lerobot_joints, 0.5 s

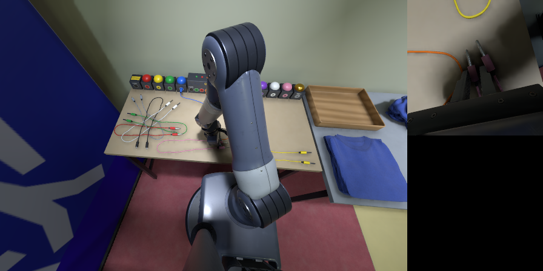R joints -32 47 111 -29 36 150, 353 107 15, 0 -34 -94, -100 5 -2, 20. Torso joints 498. Base. Head 5 62. Camera 5 160 729, 47 4 -88, 9 -100 0
{"j1.pos": -31.6, "j2.pos": 46.9, "j3.pos": 110.9, "j4.pos": -28.6, "j5.pos": 36.3, "j6.pos": 149.9, "grip.pos": 18, "t1.pos": 498.3, "forward.pos": 0.0, "left.pos": 0.0, "turn_left.pos": 0.0, "pan.pos": 5.0, "tilt.pos": 61.9}

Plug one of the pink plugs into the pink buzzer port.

{"j1.pos": -31.5, "j2.pos": 47.3, "j3.pos": 110.7, "j4.pos": -28.7, "j5.pos": 36.2, "j6.pos": 150.0, "grip.pos": 0, "t1.pos": 497.9, "forward.pos": -0.1, "left.pos": 0.0, "turn_left.pos": 0.0, "pan.pos": 5.0, "tilt.pos": 61.9}
